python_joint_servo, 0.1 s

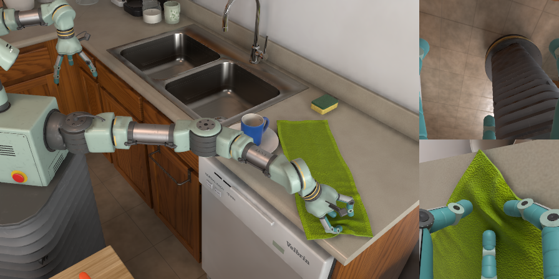R joints 96 82 84 42 101 75 -75, -31 -985 24, 14 -65 -75, -16 73 -66, 43, tips 0 -31 146, 25 14 146, -24 14 146. L joints 112 9 -91 82 -108 117 -56, 489 -14 130, 0 0 -100, 0 -100 0, 142, tips 0 82 147, 71 -41 147, -71 -41 147. Torso joints 285. Camera -857 -703 936, 78 9 -62, 12 -99 1
right.servo_j([1.677, 1.424, 1.467, 0.739, 1.762, 1.302, -1.302])
right.gripper.move(0.043)
right.move_thumb(0.000, -0.031, 0.146)
right.move_index(0.025, 0.014, 0.146)
right.move_middle(-0.024, 0.014, 0.146)
left.servo_j([1.953, 0.160, -1.591, 1.425, -1.889, 2.045, -0.977])
left.gripper.move(0.142)
left.move_thumb(0.000, 0.082, 0.147)
left.move_index(0.071, -0.041, 0.147)
left.move_middle(-0.071, -0.041, 0.147)
torso.move(0.285)

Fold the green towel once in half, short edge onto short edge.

right.servo_j([1.682, 1.406, 1.479, 0.773, 1.757, 1.302, -1.323])
right.gripper.move(0.027)
right.move_thumb(0.000, -0.022, 0.144)
right.move_index(0.014, 0.008, 0.143)
right.move_middle(-0.014, 0.008, 0.143)
